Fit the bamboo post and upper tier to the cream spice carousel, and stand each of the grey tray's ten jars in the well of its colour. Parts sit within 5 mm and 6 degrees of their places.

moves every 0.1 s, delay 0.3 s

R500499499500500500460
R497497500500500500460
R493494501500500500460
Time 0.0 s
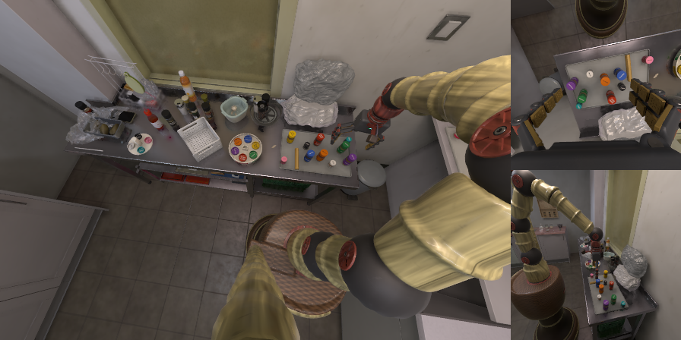C569 R597657344500600500403500526132e560528266

R482493505
R470496509500500500460
R459500512500497500460
R452502515500493500460
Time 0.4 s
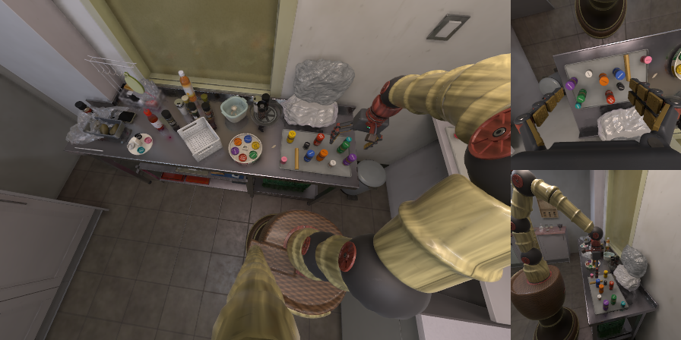C569 R595656345501600500404501526126e560528266

R448504516500487501460
R448505516501481501460
R450506515501476501460
R453505515500473501462
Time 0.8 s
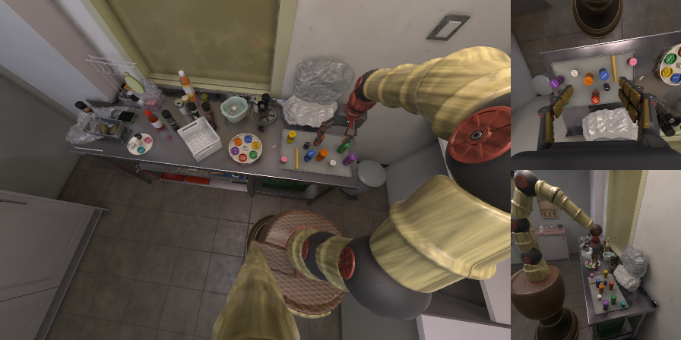C569 R577657351501600500402501519091e555528267

R455505514500472502500
R456506514500472502500
R456506514501472501500
R455506514501472501500
